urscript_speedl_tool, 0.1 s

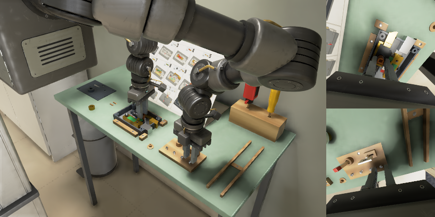R 83 614 615, 0 100 0, 68 0 -74, 20. L -83 625 863, 0 100 0, -54 0 -84, 22. Base. Camera 659, 0 57 82, 100 0 0

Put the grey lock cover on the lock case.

speedl(in_tool([0.000, 0.000, 0.000, 0.00, 0.00, 0.00]), a=5) # right
rq_move(208) # right
speedl(in_tool([0.001, -0.001, -0.028, 0.00, 0.00, 0.00]), a=5) # left
rq_move(182) # left
set_base([0.000, 0.000, 0.00])
